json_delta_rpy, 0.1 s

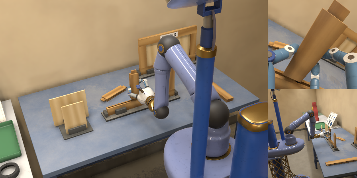R 599 82 140, 100 3 0, 3 -100 1, 41, tips 0 -37 146, 18 18 143, -16 17 143. Base. Camera -772 689 1106, 77 -33 -55, -42 -90 -5

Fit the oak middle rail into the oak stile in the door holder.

{"arm": {"position": {"x": -0.3, "y": 0.1, "z": -0.5}, "rotation": {"roll": -0.2, "pitch": -0.1, "yaw": 0.3}, "grip": 0.19}}
